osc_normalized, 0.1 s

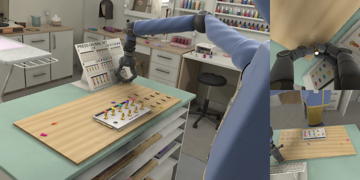R 878 -600 829, 5 2 -100, 89 45 5, 0, tips 0 -13 159, 15 10 161, -15 9 160. Base. Camera 88 861 1443, 41 -83 -37, -88 -47 9

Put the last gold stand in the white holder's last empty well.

[0.000, 0.000, 0.000, 0.000, 0.000, 0.000, 0.98, 0.000, 0.000, 0.000, 0.000, 0.000, 0.000, 0.000, 0.000, 0.000, 0.000, 0.000, 0.000]
